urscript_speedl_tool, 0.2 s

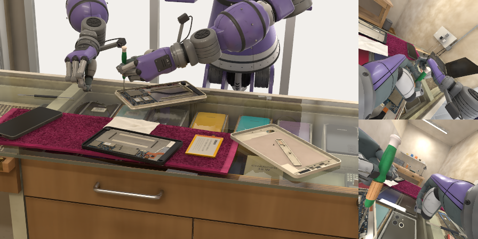R -225 506 1347, 4 82 -57, -22 -55 -81, 0, tips 17 40 106, 19 53 108, 7 44 71, -10 41 63. L -138 458 1418, -80 30 51, 49 -15 86, 2, tips 18 -34 106, 19 -57 108, 6 -45 65, -11 -43 57. Camera 538, 1 39 92, 100 -2 0

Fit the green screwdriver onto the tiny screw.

speedl(in_tool([0.000, 0.000, 0.000, 0.00, 0.00, 0.00]), a=5) # right
rq_move(255) # right
set_thumb([0.000, 0.000, 0.000]) # right
set_index([0.000, 0.000, 0.000]) # right
set_middle([0.000, 0.000, 0.000]) # right
set_ring([0.000, 0.000, 0.000]) # right
speedl(in_tool([0.006, 0.003, 0.005, 0.00, 0.00, 0.00]), a=5) # left
rq_move(255) # left
set_thumb([0.000, 0.000, 0.000]) # left
set_index([0.000, 0.000, 0.000]) # left
set_middle([0.000, 0.000, 0.000]) # left
set_ring([0.000, 0.000, 0.000]) # left
